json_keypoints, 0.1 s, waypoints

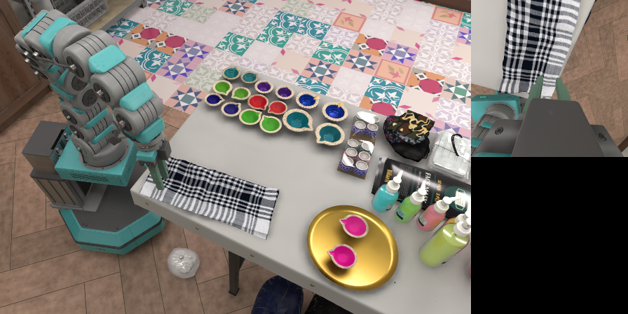R 389 -272 63, 8 -9 -99, -6 -99 8, 26. Camera 642 -753 856, -8 59 -80, 99 14 0
{"arm": {"points": [379.6, -261.8, 182.0, 390.2, -249.5, 60.9, 387.6, -295.2, 64.7]}}

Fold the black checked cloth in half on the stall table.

{"arm": {"points": [386.1, -270.0, 182.0, 394.7, -254.0, 61.2, 388.9, -299.4, 63.5]}}
